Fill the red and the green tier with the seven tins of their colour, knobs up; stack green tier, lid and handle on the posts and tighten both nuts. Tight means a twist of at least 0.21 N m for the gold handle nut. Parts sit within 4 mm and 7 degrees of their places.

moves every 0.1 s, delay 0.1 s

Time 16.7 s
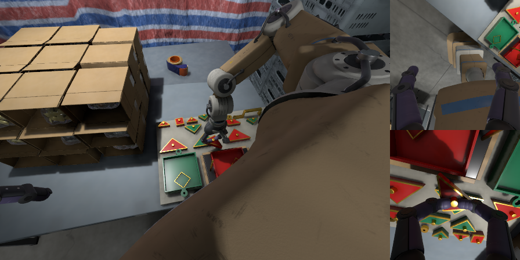C556 R523653336499600500406499467007t500486630i500510630e561548355 L434558249500600500567500574126t500575646i500426647e402487204 E452556

R555501479500515500500e555495476
R540506484499511500500e538496481
R524511490499506500500
R510508496500502500500
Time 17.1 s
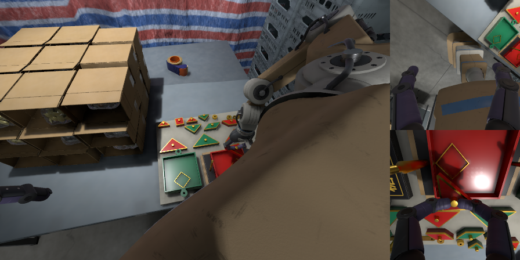C556 R546655328500600500401500487007t500486630i500510630e583547347 L433558249500600500567500574126t500575646i500426647e402488205 E452556

hold
hold
R500499498
hold
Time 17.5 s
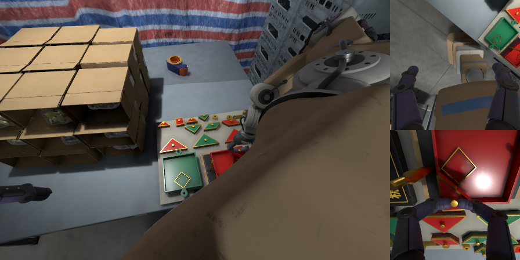C556 R548657327500600500401500489007t500486630i500510630e585547346 L433558249500600500567500574126t500575646i500426647e402488204 E452556

R500499499500501500500
R500500499500502500500
R500501500500503500500
R500502499
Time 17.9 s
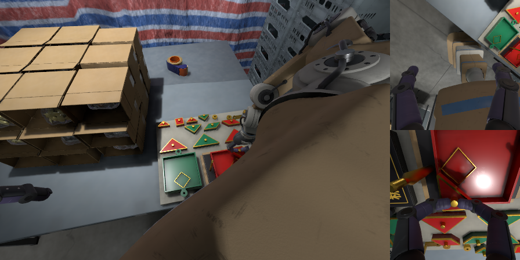C556 R548657327500600500400500491007t500486630i500510630e584547346 L433558249500600500567500574126t500575646i500426647e402488204 E452556

R500503499
R500503499
R501503499
R501504500
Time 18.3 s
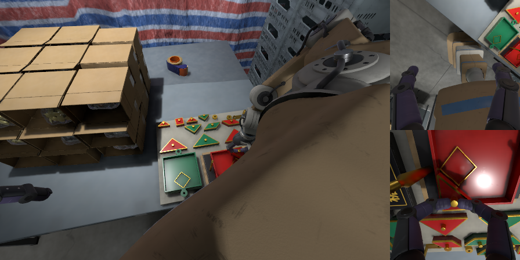C556 R548659327500600500400500492007t500486630i500510630e583548346 L433558249500600500567500574126t500575646i500426647e402488204 E452556

R501504501
R501504500
R501504499
R500504499
